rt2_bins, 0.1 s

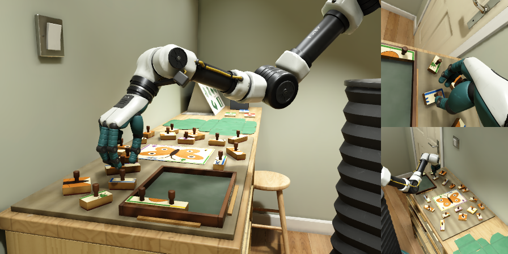R 609 -349 78, 0 0 -100, 98 18 0, 27, tips 15 26 124, 24 68 126, 6 67 125, -10 40 66, -21 39 59. Base. Camera 900 265 277, -59 -78 -19, -80 60 1

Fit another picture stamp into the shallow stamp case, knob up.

0 128 128 126 128 128 128 183 128 128 128 128 128 128 128 128 128 128 128 128 128 128 128 128 128 128
